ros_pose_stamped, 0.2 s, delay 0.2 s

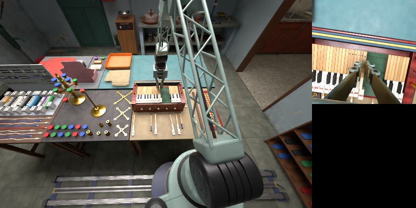R 803 -69 172, 0 0 -100, -26 -97 0, 11. Base. Camera 50 189 1000, 56 -17 -81, -28 -96 0
pose: {position: {x: 0.8028, y: -0.0689, z: 0.1724}, orientation: {x: -0.992, y: 0.129, z: -0.001, w: 0.001}}
gripper: {position: 0.0107}
base: {forward: 0.0000, left: 0.0000, turn_left: 0.000}

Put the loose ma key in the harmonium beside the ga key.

pose: {position: {x: 0.8028, y: -0.0690, z: 0.1725}, orientation: {x: -0.992, y: 0.129, z: 0.000, w: 0.001}}
gripper: {position: 0.0220}
base: {forward: 0.0000, left: -0.0001, turn_left: 0.000}
